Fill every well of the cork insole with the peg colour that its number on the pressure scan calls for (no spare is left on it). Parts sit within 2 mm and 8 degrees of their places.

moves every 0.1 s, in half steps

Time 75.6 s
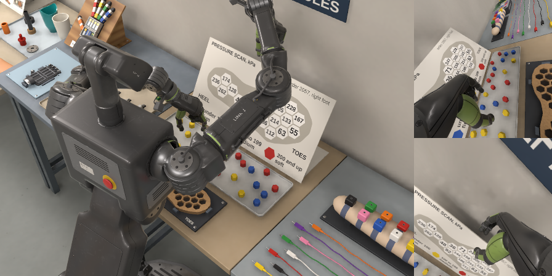C545 R536753598487598487560518578038t515521624i524573625m506573625r490541565l479539559e534720510 L475803563500600499400500500037t515489625i515418626m506456575r490460566l479461559e384776595

L488476547501464502500
R499498496 L489476544501464502500
L491478540500468500500
L491480535502474499500
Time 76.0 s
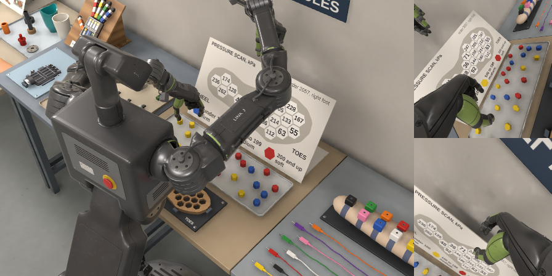C545 R536753598487598487560518578038t515521624i524573625m506573625r490540566l479539559e534720510 L472798573500600499403500474037t515489625i515418626m506456575r490460566l479461559e381773596

L491486525503480500500
L495490514501486502500
L499494506
hold
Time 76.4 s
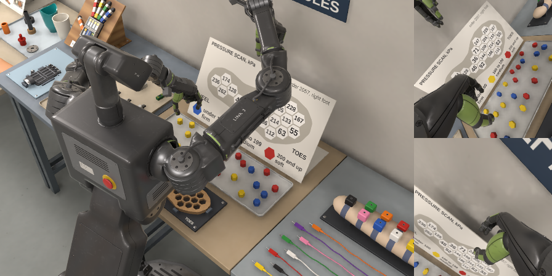C545 R536753598487598487560518578038t515521624i524573625m506573625r490540566l479539559e534720510 L471796577500600500407500463037t515489625i515418626m506456575r490460566l479461559e381772596

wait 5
L499498496
hold
L500498497
hold
B499500500
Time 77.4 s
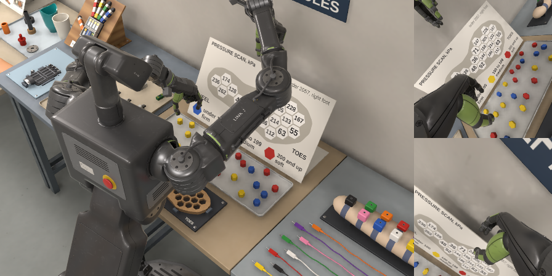C545 R536753598487598487560518578038t515521624i524573625m506573625r490540566l479539559e534720510 L471796577500600500407500464037t515489625i515418626m506456575r490460566l479461559e381772596

B494496498
B485488493
B474480489
B464474485
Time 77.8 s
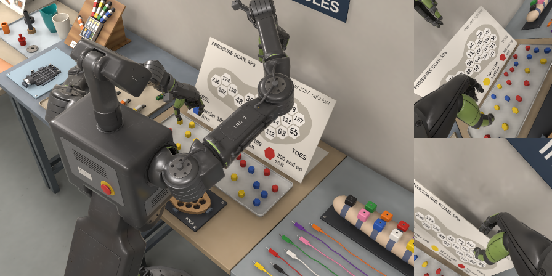C545 R538753587487598487561518577038t515521624i524573625m506573625r490540566l479539559e535720500 L473797567500600499406499466037t515489625i515418626m506456575r490460566l479461559e384772589

B456468481
B452464479
B451464479
R498502504500500500500 B451465480
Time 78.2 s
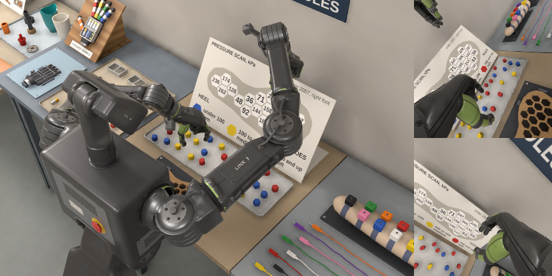C545 R545752551486598489566518573038t515521624i524573625m506573625r490540566l479539559e535720468 L478796536500600500404500472037t515489625i515418626m506456575r490460566l479461559e390772567

B454467481
B460470482
B468476485
B477483490
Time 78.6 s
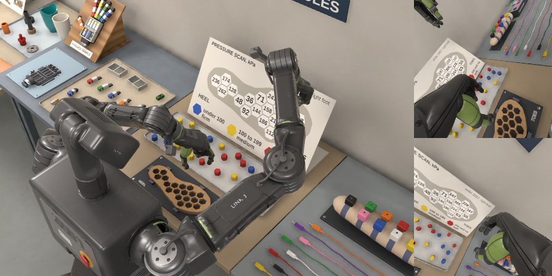C545 R548753524485598490570518569038t515521624i524573625m506573625r490540566l479539559e534720441 L481796513500600500403500477037t515489625i515418626m506456575r490460566l479461559e394772546

B488491495
hold
hold
hold
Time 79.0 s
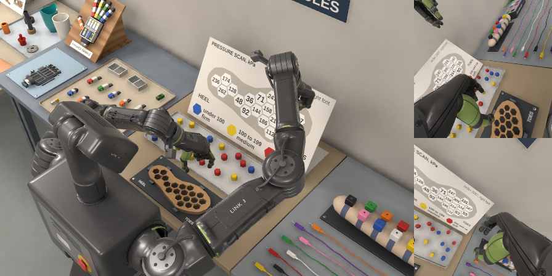C545 R548753524485598489570518569038t515521624i524573625m506573625r490540566l479539559e533720437 L481797512500600500403500477037t515489625i515418626m506456575r490460566l479461559e394772543

hold
hold
hold
hold
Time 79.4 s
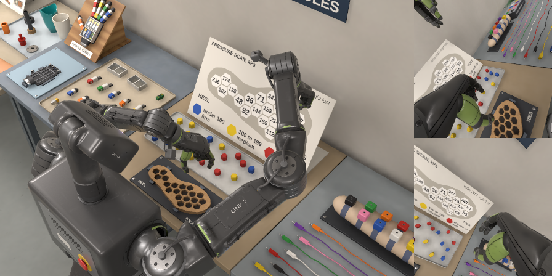C545 R548752523486598489570518569038t515521624i524573625m506573625r490540566l479539559e534720436 L481796511500600500403500477037t515489625i515418626m506456575r490460566l479461559e395772543

hold
hold
hold
R500498483 L494504509t500489500i500511500
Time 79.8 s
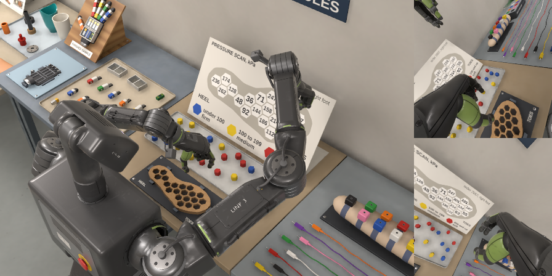C545 R548753523485598489570518569038t515521624i524573625m506573625r490540566l479539559e534720436 L481796512500600500403500477037t515489625i515418626m506456575r490460566l479461559e395772543

R501496465 L489512523
R505496443 L484522543t500490500i500506500
R509498425 L477530561t500497500i500504500
R512498408 L471540578t500498499i500505499m500500499r500500499
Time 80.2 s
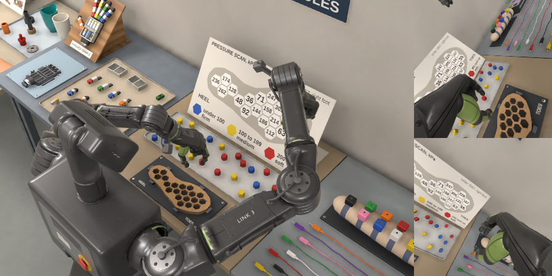C545 R550753510486598490570517569038t515521624i524573625m506573625r490540566l479539559e540720425 L477802523500600500403499477021t515478625i515428626m506456575r490460566l479461559e385772543

R511498399 L469546587t501493498i501511498m500500497r500500498l500500499
R511498397 L467546591500498500500t500499500i499500500m500500499r499500500l499500500
R513500395 L466546592m500500501
R513498395 L466548592i499495501r500500501l500500501
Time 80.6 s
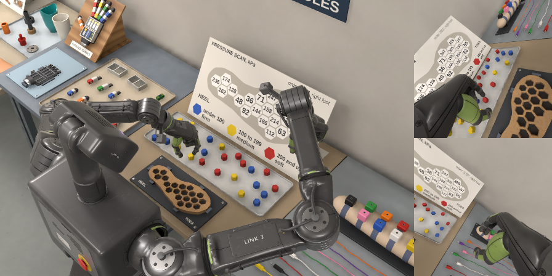C545 R553753488486599490570517569038t515521624i524573625m506573625r490540566l479539559e547723404 L470813543499600500403499477018t515476625i515430625m506456574r490460566l478461559e372770541

R511498394 L467548594
R513498395 L469546592
R511498397 L469544589501498499500
R511498397 L470542582
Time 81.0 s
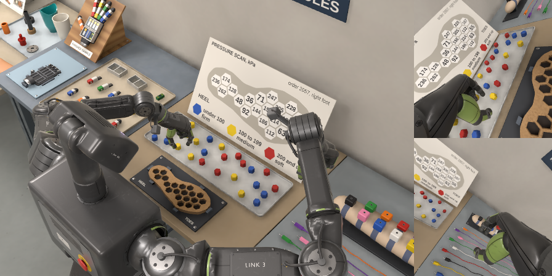C545 R555753465486598490570517569038t515521624i524573625m506573625r490540566l479539559e548726383 L463823564500600500403500476019t515477625i515430626m506456574r490460566l479461560e367769540

R513498398 L473536571
R510498407 L481526551
R508498421 L488516533
R506498442 L495506514
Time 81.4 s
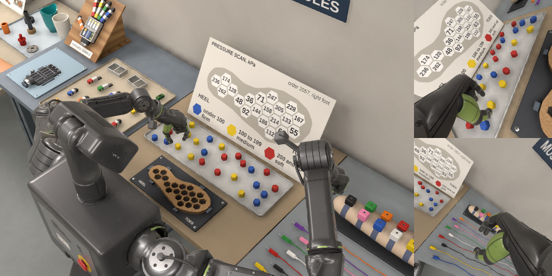C545 R558753448486598490570517569038t515521624i524573625m506573625r490540566l479539559e544731365 L459829574500600500403500476019t515477625i515430626m506456574r490460566l479461560e367770539

R504498462
R501498482
hold
hold
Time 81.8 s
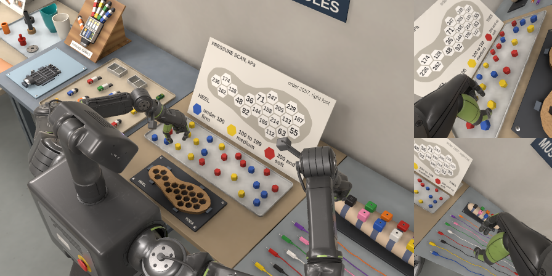C545 R558753443486598490570518569038t515521624i524573625m506573625r490540566l479539559e542732361 L459829574500600500403500476019t515477625i515430626m506456574r490460566l479461560e367771539

hold
hold
L497510497
L497524497500502500500e507504501
L499530496500504500500
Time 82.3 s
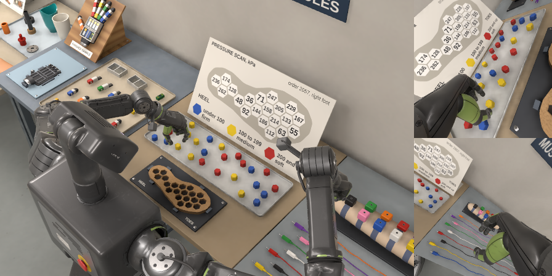C545 R558753443486598490570518569038t515521624i524573625m506573625r490540566l479539559e542732361 L459832574500600500403499476019t515477625i515430626m506456574r490460566l479461560e368771539

R499498499 L500524497501504499500
L499514499
hold
L499498499
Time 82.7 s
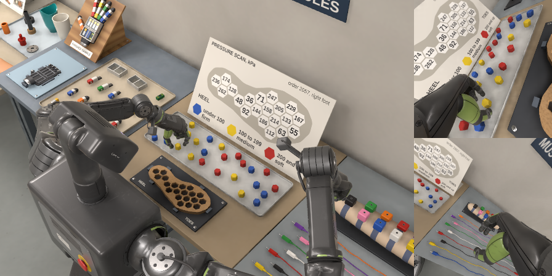C545 R558753443486598489570518569038t515521624i524573625m506573625r490540566l479539559e542732361 L459835574500600500402500478019t515477625i515430626m506456574r490460566l479461560e368772539

L499498499
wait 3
L499496501
hold
L500498500
hold
hold
Lt500493500i500506500
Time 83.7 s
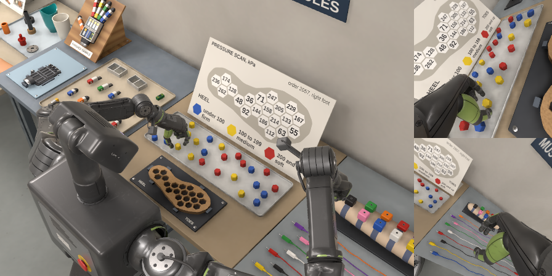C545 R558753443486598489570518569038t515521624i524573625m506573625r490540566l479539559e542732361 L460835574500600500402500478019t515477625i515430626m506456574r490460566l479461560e369772539

hold
Lt499493500i500506500
Lt500495500i501506500
Lt500495500i501506500
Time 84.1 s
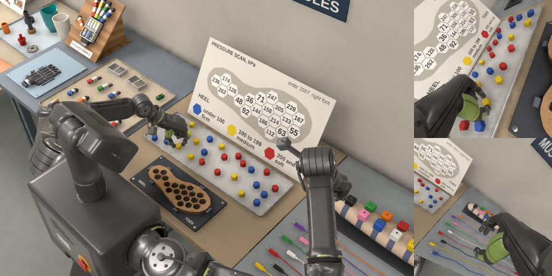C545 R558753443486598489570518569038t515521624i524573625m506573625r490540566l479539559e542732361 L460835574500600500402500478009t515470625i515436626m506456574r490460566l479461560e369772539

Lt500499500i500502500
Lt500495498i500505498m500500499r500500499l500500499
Lm500500497r500500497l500500497
L499490499t501492498i501507498
L497476497t501493499m500500497r500500497
